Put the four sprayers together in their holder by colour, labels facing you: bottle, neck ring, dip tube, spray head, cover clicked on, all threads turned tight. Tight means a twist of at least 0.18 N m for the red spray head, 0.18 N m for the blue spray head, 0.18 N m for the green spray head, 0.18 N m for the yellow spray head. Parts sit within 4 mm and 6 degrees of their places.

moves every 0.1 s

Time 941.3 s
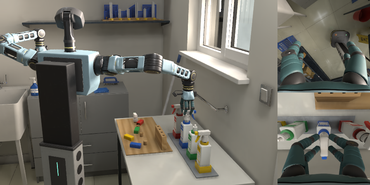C516 R570650669500600501481499598023t519481630i519521630m481521630r481481630e517569620 L327599770500600500595500470112t519566631i519434631m481434631r481566631e285554707

Rt500493500i500505500r500493500
Rt500496501i500502501m500502501r500496501
hold
R499495499500498500500
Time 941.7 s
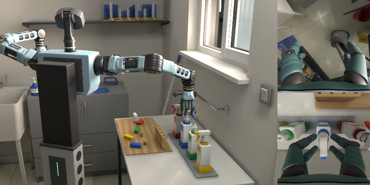C516 R570650669500600501481499598032t519476631i519524631m481524631r481476631e517569620 L327599770500600500595500470112t519566631i519434631m481434631r481566631e285554707

R499488499500494500500
R499483499500485500500
R500481499500474499500
R500485499500460499500
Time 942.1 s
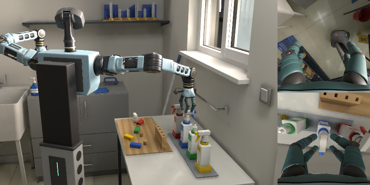C516 R570645669500600501462499592032t519476631i519524631m481524631r481476631e516568619 L327599770500600500595500470112t519566631i519434631m481434631r481566631e285554707

R500491500500446499500e499502498
R499496500500436500500e500504499
R499499500500431500500e500505499
R500499499500429500500
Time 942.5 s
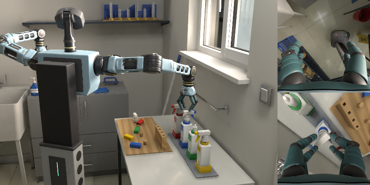C516 R570644669500600501410499543032t519476631i519524631m481524631r481476631e516569618 L327599770500600500595500470112t519566631i519434631m481434631r481566631e285554707

R500499500500429499500
R500499500500429499500e500504499
R499499500500429499500
R499499499500428499500
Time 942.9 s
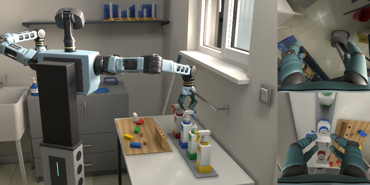C516 R571643669500600501408500462032t519476631i519524631m481524631r481476631e516570618 L327599770500600500595500470112t519566631i519434631m481434631r481566631e285554707

R499499499500428500500
R500499499500429500500e500502500
R500499500500429500500
R500502499500434499500
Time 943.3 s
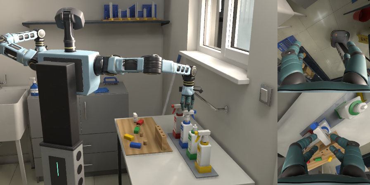C516 R571643669500600500466500406032t519476631i519524631m481524631r481476631e516570618 L327599770500600500595500470112t519566631i519434631m481434631r481566631e285555707

R500506499500443499500
R499512499500457500500t500506500i500495500m500495500r500506500e501504501
R499516499500471500500e502505502
R499515500500483500500t500506500i500495500m500495500r500506500e502505502
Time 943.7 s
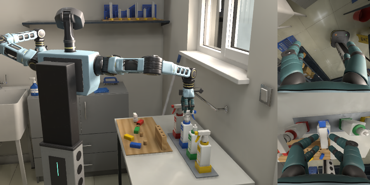C516 R571648669500600500515500401023t519481631i519520631m481520631r481480631e517571619 L327599770500600500595500470112t519566631i519434631m481434631r481566631e285555707

Rt500502500r500502500
R499504500500504500500t500509497i500486495m500486495r500514495
R499502499500518500500t500517492i500475488m500474488r500525488
R499502499500535500500t500518491i500473487m500473486r500527486
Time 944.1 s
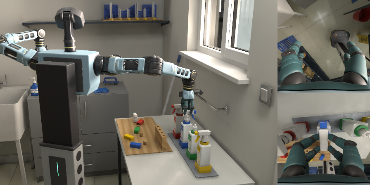C516 R571649669500600500508500400016t519484630i519516630m481517630r481485630e517572619 L327599770500600500595500470112t519566631i519434631m481434631r481566631e285554707

R500501499500549500500t500515493i500478490m500477489r500522489
R500501500500559500500t500514494m500478490r500521490e500501500
R500501500500564500500m500477489r500522489
R499501500500566500500t500515494i500477489m500476489r500523489
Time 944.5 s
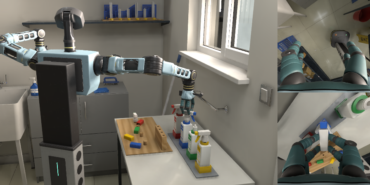C516 R571650669500600500444500417016t519484630i519516630m481517630r481485630e518572619 L327599770500600500595500470112t519566631i519434631m481434631r481566631e285554707

R499501499500566500500
R499501499500566500500
R500501499500566500500e500500500
R500501500500566500500
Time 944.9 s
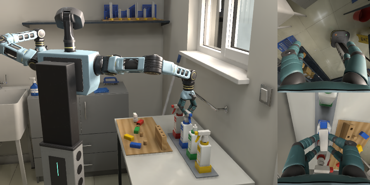C516 R571650669500600500402500480016t519484630i519516630m481517630r481485630e517570620 L327599770500600500595500470112t519566631i519434631m481434631r481566631e285554707

R500501500500566500500
R499501500500566500500
R499501499500566500500
R499501499500566500500e501500501
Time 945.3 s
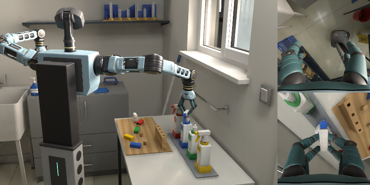C516 R571650669500600500416500554016t519484630i519516630m481517630r481485630e517570620 L327599770500600500595500470112t519566631i519434631m481434631r481566631e285554707

R499501500500566500500
R499501500500561501500
R499501500500552501500
R500501499500537501500t500508497i500488495m500487495r500512495
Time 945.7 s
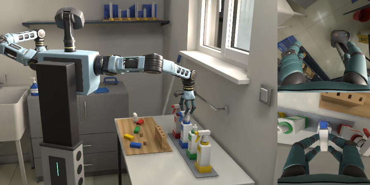C516 R571650669500600500469500595016t519484630i519516630m481517630r481485630e518569620 L327599770500600500595500470112t519566631i519434631m481434631r481566631e285554707

R500501500500521500500t500500499i500499500m500499500r500499500
R499501500500509500500t500498500i500502500m500502500r500498500
R499500500500503500500t500496500i500504500m500504500r500496500
Rt500496500i500505500m500504500r500496500
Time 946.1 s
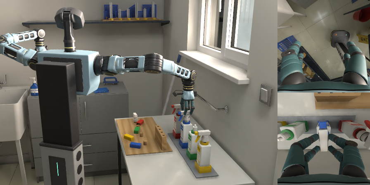C516 R571650669500600500482500598022t519481630i519519630m481520631r481481630e518569620 L327599770500600500595500470112t519566631i519434631m481434631r481566631e285554707

R500500499t500497500r500497500
Ri500502500
Rm500501500r500498500
R499498499500499500500t500499500i500501500m500501500r500498500
R499492499500496500500t500498500m500502500r500498500
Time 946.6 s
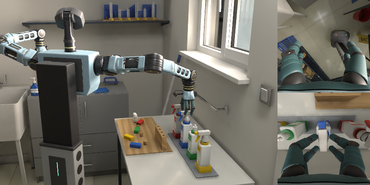C516 R571650669500600500482500598028t519478630i519522630m481522631r481478630e518569620 L327599770500600500595500470112t519566631i519434631m481434631r481566631e285554707

R499485500500491500500t500498501i500502501r500498501
R499482500500480500500e497501495
R499483499500468500500e497502495
R499488499500452500500e498504496
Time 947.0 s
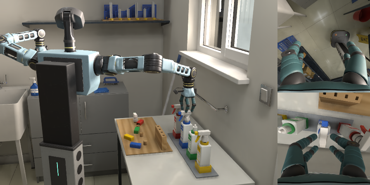C516 R571645669500600500463500593032t519476631i519524631m481524631r481476631e517569619 L327599770500600500595500470112t519566631i519434631m481434631r481566631e285554707

R500494499500440500500
R500498499500432500500
R500499499500429500500
R499499499500428500500
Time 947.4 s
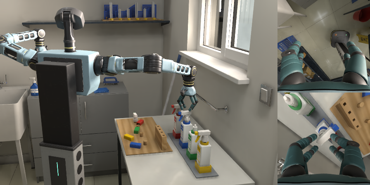C516 R571644669500600500410500543032t519476631i519524631m481524631r481476631e517569619 L327599770500600500595500470112t519566631i519434631m481434631r481566631e285555707

R499499499500428500500e499503498
R499500499501428500500
R499500500501428500500
R499500500501428500500
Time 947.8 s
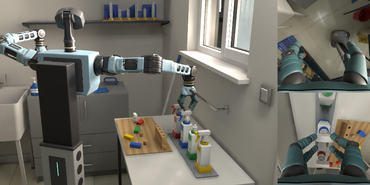C516 R571644669500600500408500461032t519476631i519524631m481524631r481476631e517570618 L327599770500600500595500470112t519566631i519434631m481434631r481566631e285554707

R499499499500428499500e500503499
R499499499500428499500
R499500499500429500500
R499504499500438500500
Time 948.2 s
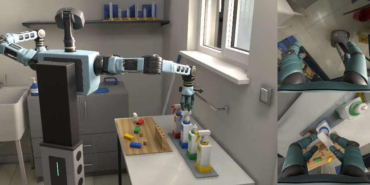C516 R571644669500600500467500405032t519476631i519524631m481524631r481476631e516570618 L327599770500600500595500470112t519566631i519434631m481434631r481566631e285555707

R500509499500449500500t500505500i500494500m500496500r500506500
R500515499501464500500
R499517499501477500500t500505500i500494500m500496500r500506500e502505502
R499513500500488500500t500504500i500495500m500496501r500504500e501505501
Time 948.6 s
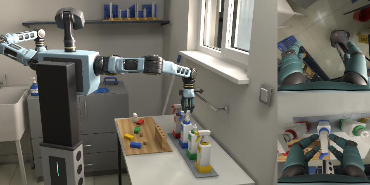C516 R571648669500600500517500401022t519481631i519519631m481521631r481481631e517571619 L327599770500600500595500470112t519566631i519434631m481434631r481566631e285555707

R499506500500497500500t500503500i500497500m500496500
R499502500500511500500t500503499i500493498m500495499r500507498
R499502499500526500500t500511495i500481492m500484493r500519492
R499502499500543500500t500517493i500473487m500475488r500526487
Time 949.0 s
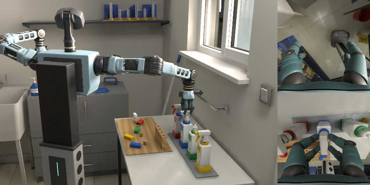C516 R571650669500600500509500400017t519483631i519517631m481518631r481484631e517572619 L327599770500600500595500470112t519566631i519434631m481434631r481566631e285555707

R500502499500555500500t500514494i500478489m500479490r500521490
R500501499500563500500t500513495i500479490m500480491e500500500
R500501500500566500500m500481492r500520491
R499501500500567500500m500480491
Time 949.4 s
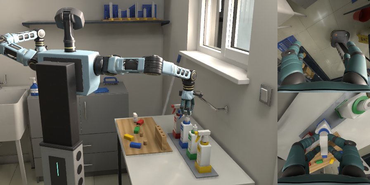C516 R571650669500600500445500416016t519484630i519516631m481517630r481485631e517571619 L327599770500600500595500470112t519566631i519434631m481434631r481566631e285555707

R499501500500567500500
R499501499500566500500e500499500
R499501499500566500500
R499501500500566501500
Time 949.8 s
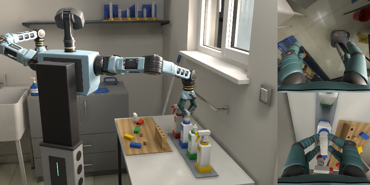C516 R571650669500600500402501479016t519484630i519516631m481517630r481485631e517570619 L327599770500600500595500470112t519566631i519434631m481434631r481566631e285555707

R499501500500567501500e501501501
R499501500500567501500
R500501500500567500500
R500501499499567500500
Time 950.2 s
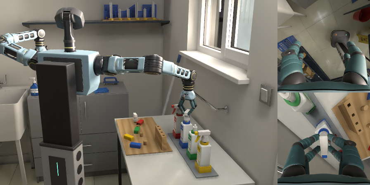C516 R571650669500600500416500554016t519484630i519516631m481517630r481485631e518570620 L327599770500600500595500470112t519566631i519434631m481434631r481566631e285554707

R499501499500565500500
R499501500500557501500e501499502
R499501500500546501500t500510496i500483493m500484494r500516493
R500501500500530501500t500503499i500494498m500495498r500506498
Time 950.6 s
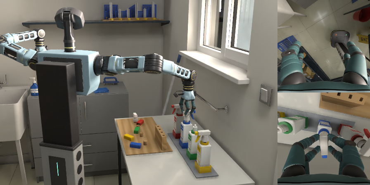C516 R571650669500600500469500595016t519484630i519516631m481517630r481485631e518569620 L327599770500600500595500470112t519566631i519434631m481434631r481566631e285555707

Rt500499500i500501500m500501500r500499500
Rt500497500i500503500m500503500r500497500
Rt500495500i500505500m500505500r500495500
Rt500494500i500507500m500506500r500492500
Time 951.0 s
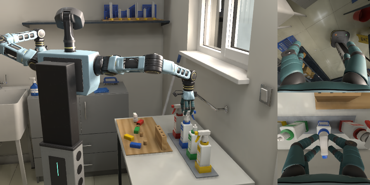C516 R571650669500600500481500598022t519480630i519519631m481521631r481482631e518569621 L327599770500600500595500470112t519566631i519434631m481434631r481566631e285555707

Rm500504500
R499499499i500503500r500496500
hold
R499495499500498499500
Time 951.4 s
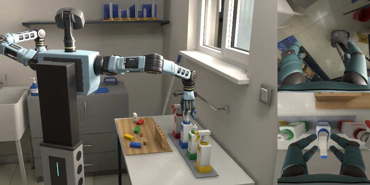C516 R571650669499600500481500598032t519476630i519524631m481524631r481476631e518569621 L327599770500600500595500470112t519566631i519434631m481434631r481566631e285555707

R499489499500495499500
R499483499500486500500
R499481499500475500500
R499485500500460500500e498502496
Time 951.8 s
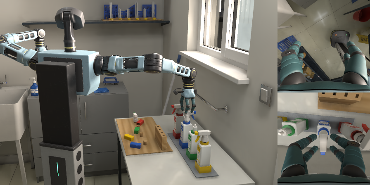C516 R571646669500600500468500595032t519476630i519524631m481524631r481476631e517568619 L327599770500600500595500470112t519566631i519434631m481434631r481566631e285555707

R499491500500445500500e499505497
R499497499500434500500
R500499499500429500500
R500500499500428500500
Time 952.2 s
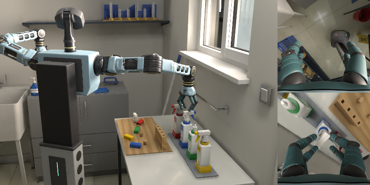C516 R571644669500600500415500552032t519476630i519524631m481524631r481476631e517569618 L327599770500600500595500470112t519566631i519434631m481434631r481566631e285555707

R499499499500427500500e500503499
R499499499500427500500
R499499499500427500500
R499500499500427500500
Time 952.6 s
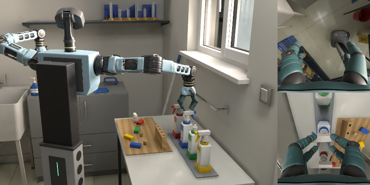C516 R571644669500600500405500470032t519476630i519524631m481524631r481476631e517570618 L327599770500600500595500470112t519566631i519434631m481434631r481566631e285554707

R499500499500427500500e500504499
R499500500501427500500
R499499500501428500500
R499502499500433500500
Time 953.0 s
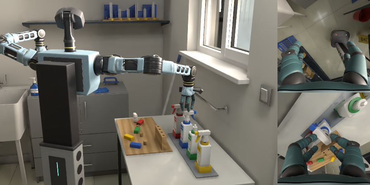C516 R571644669500600500460500408032t519476630i519524631m481524631r481476631e517571618 L327599770500600500595500470112t519566631i519434631m481434631r481566631e285554707

R499506499500443500500
R500512499500456500500t500503500i500495500m500496500r500504500
R500516499500471500500
R500515500500483500500t500503500r500504500
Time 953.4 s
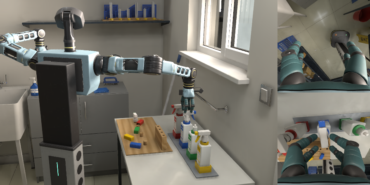C516 R571647669500600500517500401027t519478630i519521631m481522631r481478631e517571619 L327599770500600500595500470112t519566631i519434631m481434631r481566631e285554707

R499510499t500503500i500495500m500496500r500504500
R499504499501504500500t500503500m500496500r500504500e500505499
R499502499501518499500t500503500r500504500
R499501499500534499500t500503500i500500501m500497500
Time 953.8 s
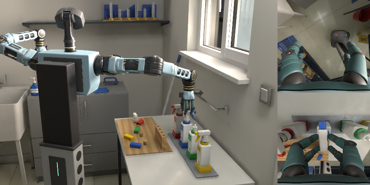C516 R571650669500600500516500401020t519480630i519517631m481519631r481482631e517572619 L327599770500600500595500470112t519566631i519434631m481434631r481566631e285555707

R499501499500550500500t500504499i500492498m500493498r500507498
R499501500500560500500t500514494i500475488m500476489r500523489
R499501500500565500500t500523488i500463476m500463478r500535478e500500500
R500500500500566500500i500465478r500534479
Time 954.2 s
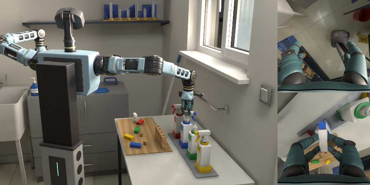C516 R571651669500600500455500411016t519483630i519515630m481517630r481485630e517571619 L327599770500600500595500470112t519566631i519434631m481434631r481566631e285555707

R499500499500567500500t500521490i500467480m500467481r500532481
R500500499500567500500
R499500499500567500500
R499500500500567500500e500500500
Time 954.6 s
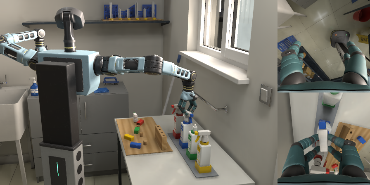C516 R571651669500600500405500469015t519483629i519515630m481517630r481485630e518571620 L327599770500600500595500470112t519566631i519434631m481434631r481566631e285555707

R499500500500567500500
R500500500500567500500
R500500499500567500500
R499500499500566500500e501500501
